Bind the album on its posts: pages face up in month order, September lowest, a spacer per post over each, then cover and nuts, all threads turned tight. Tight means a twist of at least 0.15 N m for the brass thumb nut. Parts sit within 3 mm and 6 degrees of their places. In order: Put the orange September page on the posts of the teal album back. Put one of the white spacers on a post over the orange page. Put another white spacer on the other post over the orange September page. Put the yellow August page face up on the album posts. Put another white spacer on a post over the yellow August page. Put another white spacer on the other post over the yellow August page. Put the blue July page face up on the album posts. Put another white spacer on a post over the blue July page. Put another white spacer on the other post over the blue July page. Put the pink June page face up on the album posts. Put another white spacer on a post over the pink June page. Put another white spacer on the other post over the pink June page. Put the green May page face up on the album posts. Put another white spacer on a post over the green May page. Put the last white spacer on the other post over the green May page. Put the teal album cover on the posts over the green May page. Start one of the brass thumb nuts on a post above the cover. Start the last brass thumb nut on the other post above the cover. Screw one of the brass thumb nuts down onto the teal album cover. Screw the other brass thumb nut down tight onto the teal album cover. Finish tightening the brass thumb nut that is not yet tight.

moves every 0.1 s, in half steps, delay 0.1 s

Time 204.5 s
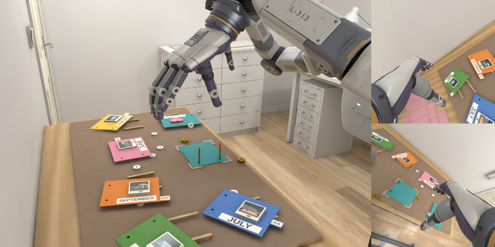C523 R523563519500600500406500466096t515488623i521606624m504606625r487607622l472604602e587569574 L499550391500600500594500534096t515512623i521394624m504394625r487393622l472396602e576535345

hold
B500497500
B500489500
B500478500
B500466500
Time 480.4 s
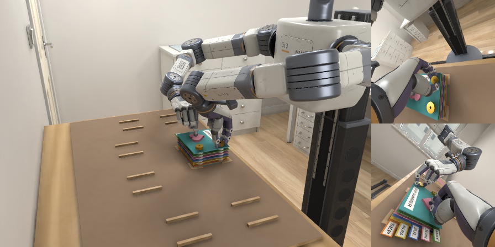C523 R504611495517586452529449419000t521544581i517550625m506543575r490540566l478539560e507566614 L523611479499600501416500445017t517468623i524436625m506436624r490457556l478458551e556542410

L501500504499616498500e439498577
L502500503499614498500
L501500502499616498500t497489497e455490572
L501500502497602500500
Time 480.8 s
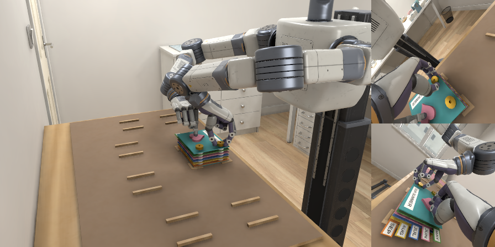C523 R504611495517586452529449419000t521544581i517551625m506543575r490540566l478539560e507567614 L523611480499600502403499523017t516468624i524436625m506436624r490457556l478458551e545541425

L501500502496562498500
hold
Ri499504501 L503500500499504498500t499490497
L503500500t499493498i499502499m500502499
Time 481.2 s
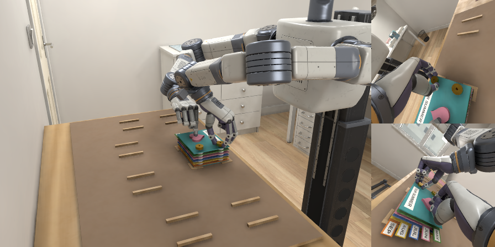C523 R504611495517586452529449419000t521544581i517551625m506543575r490540566l478539560e507567614 L523611480500600501408500540017t515468624i524436625m506436624r490457556l478458551e543540429

Li499503499
Ri500503500 L503500500500512500500t499490497i499504499m500503499
Ri500502500 L503500500500548500500t499489496i499505499m500504499e491492520
L503500500500576500500
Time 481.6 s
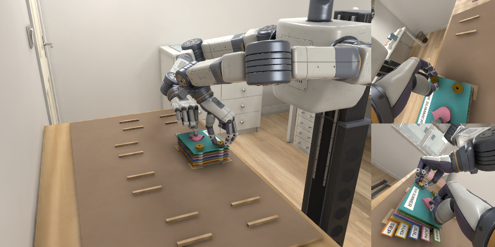C523 R504611495517586452529449419000t521544581i517550625m506543575r490540566l478539560e507567614 L523611480500600501415499552017t516468624i524436625m506436624r490457556l478458551e543539430

Ri499504500 L503500500499572498500e492484522
L503500500497552500500
L502500499497526500500
hold
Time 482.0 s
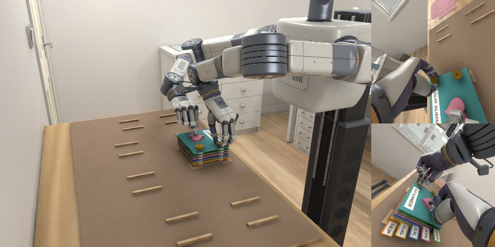C523 R504611495517586452529449419000t521544581i517550625m506543575r490540566l478539560e507567614 L523611480500600500441500581017t516468623i524436625m506436624r490457556l478458551e541537433

L502500499500502500500
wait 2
Lt499493498i499503499m500503499
Lt500498500i500501500m500501500
Lt500502500i500498500m500498500
Lt500503500i500497500m500496500
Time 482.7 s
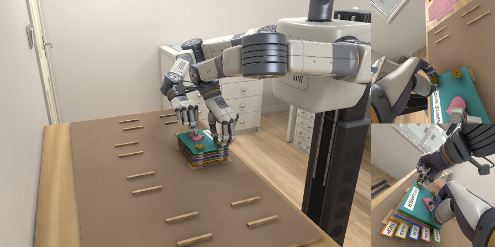C523 R504611495517586452529449419000t521544581i517550625m506543575r490540566l478539560e507567614 L524611480500600500441500581020t516470624i524435625m506435625r490457556l478458551e542537433

Li500497500
Lm500499500
Li500501500
Lt500502500i500500501m500500501r500502502l500501502
L498500501500492500500t499503500i500499500r500502506l500501503
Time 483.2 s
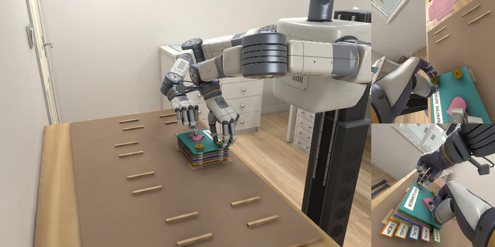C523 R504611495517586452529449419000t521544581i517550625m506543575r490540566l478539560e507567614 L524611480500600500441500581024t516472624i524433625m506433625r490459557l478459552e542537433

Ri499504501 L498500501500468500500m500499500r500500505l501503504
L499502498500440500500i500499500r500500503l501502503
L499502498502412499500r500500502l501502503e512512473
L499500498502392499500r500500502l500500502
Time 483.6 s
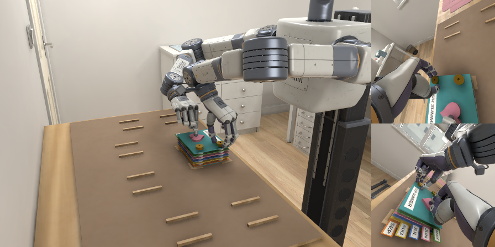C523 R504611495517586452529449419000t521544581i517551625m506543575r490540566l478539560e507567614 L524611480500600500414500552027t515474624i524432625m506432625r490459562l479462556e543539430

Ri500502500 L500500497500384500500t500501501r500500502e527514448
L500502497500384500500r500500502l500500501
L500500500500382500500r500500502l500500502e546506430
L501502504503382500500
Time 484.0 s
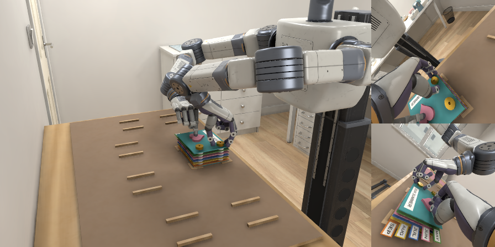C523 R504611495517586452529449419000t521544581i517548625m506543575r490540566l478539560e507566614 L524611478500600499408499460028t513475624i527432625m506432625r490459565l478462558e550542418

Ri499505501 L500502510503380500500t503501501i498500500r500501501e564494426
L500500516503380500500t504501500e571492428
Ri498507502 L494500518504378502500t505500500i496495501m501500501e574482436
Ri499507501 L498502504503384500500t501500500i498498500e576472442
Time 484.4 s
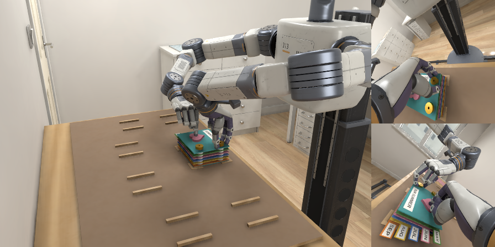C523 R504611496517586452529449419000t521544581i516552626m506543575r490540566l478539560e507567614 L523611480500600499471499404029t516475624i524432625m506431625r490460565l478462559e564539403

L502502496503394500500t499500500
Ri500502500 L503502498501404502500e546436484
Ri499503500 L500500500501426502500m499501500
L498500501502458499500i501500500
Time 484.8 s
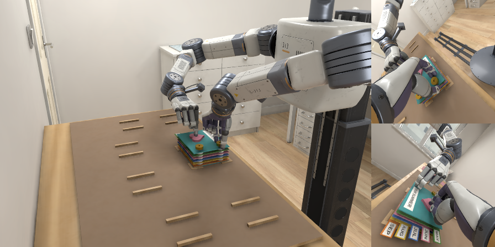C523 R504611495517586452529449419000t521544581i517550625m506543575r490540566l478539560e507567614 L524611480500600501531501405029t515475625i523431625m506431625r490460565l478462559e574528398

Ri499505501 L498502501502476499500
Ri499503500 L499502498500480500500
L499500498498480501500
L498500501497482500500e491450527
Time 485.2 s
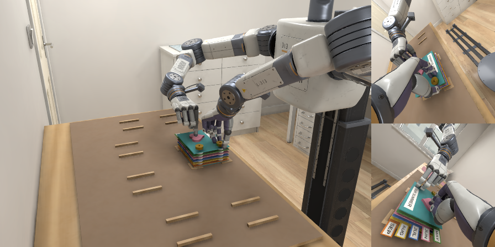C523 R504611495517586452529449419000t521544581i517550625m506543575r490540566l478539560e507567614 L524611480500600500545501411029t515475624i524431625m506432625r490460565l478462559e574521401

L498502501500482500500
L498502501500482500500r500500501
L502500499500482500500
L502502499499482498500m501499500e488450540
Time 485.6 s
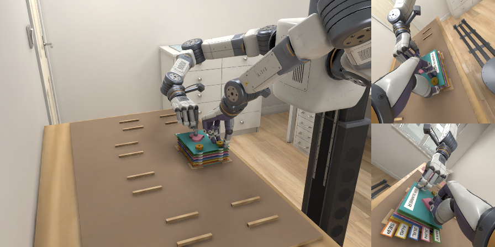C523 R504611495517586452529449419000t521544581i517550625m506543575r490540566l478539560e507567614 L524611480500600500556500417029t515475624i524432625m506432625r490460566l478462559e572509409

L501502502499480498500
L500502500500480500500
L499502498502470499500
L498502497499448498500
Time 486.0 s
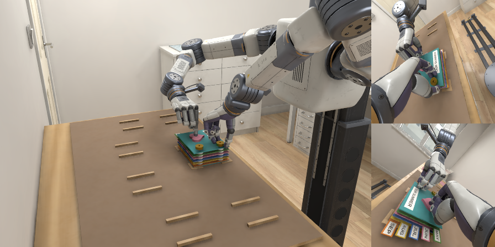C523 R504611495517586452529449419000t521544581i517550625m506543575r490540566l478539560e507567614 L525611480500600500567500426029t515475624i524432625m507431625r490460566l478462559e574514405

L498502497500430500500m499500500
L496502498500416500500e485572481
L496502498500404500500
Ri499504501 L496502501498392501500i500499501e423530548
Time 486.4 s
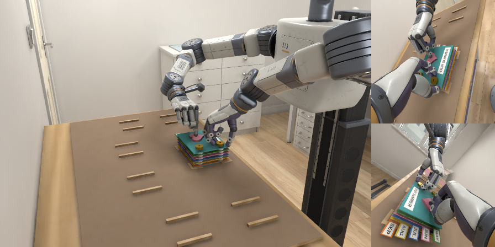C523 R504611495517586452529449419000t521544581i517550625m506543575r490540566l478539560e507567614 L524611480501600501597500475030t513476624i524432625m506431625r490460566l478462559e571530400

L498502504500384500500m500500501
Ri499506501 L499502506499382498500t506498500i500499500e400514590
Ri499505501 L499502506498388497500t508498500e411506597
L501502502498398497500t502498500i500502500m500501500
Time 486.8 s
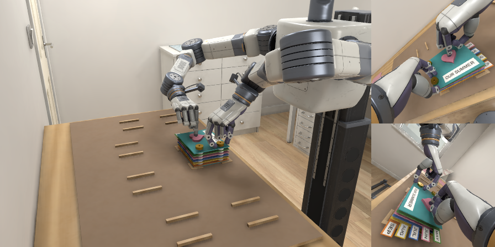C523 R504611495517586452529449419000t521544581i517551625m506543575r490540566l478539560e507566614 L524611480500600501584500554029t516475624i524431625m506431626r490460566l478462559e553533416

L502502499499420498500t500494499i499505499m500503499r500500499l501499500e457516555
L502502499499448498500t500490498i499507499m500505498r500500497l501499498
L502502499499474498500t500487497i499508498m500506498
Lr500500497l501500497
